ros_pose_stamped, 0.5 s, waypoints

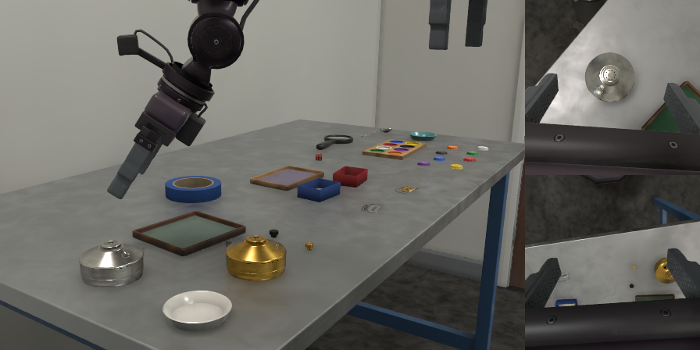R 306 26 1166, 0 0 -100, 0 100 0, 110. L 621 304 993, 43 34 -84, 61 -79 0, 110. Camera 28 767 1184, 61 -75 -25, -78 -63 0
right_pose: {position: {x: 0.3064, y: 0.0260, z: 1.1665}, orientation: {x: 0.001, y: -1.000, z: 0.001, w: 0.001}}
right_gripper: {position: 0.1100}
left_pose: {position: {x: 0.6214, y: 0.3038, z: 0.9926}, orientation: {x: -0.906, y: -0.311, z: -0.271, w: 0.093}}
left_gripper: {position: 0.1100}

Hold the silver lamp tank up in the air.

right_pose: {position: {x: 0.3169, y: 0.0285, z: 1.1571}, orientation: {x: -0.046, y: -0.998, z: -0.033, w: -0.010}}
left_pose: {position: {x: 0.6279, y: 0.3112, z: 0.9392}, orientation: {x: -0.914, y: -0.287, z: -0.272, w: 0.085}}
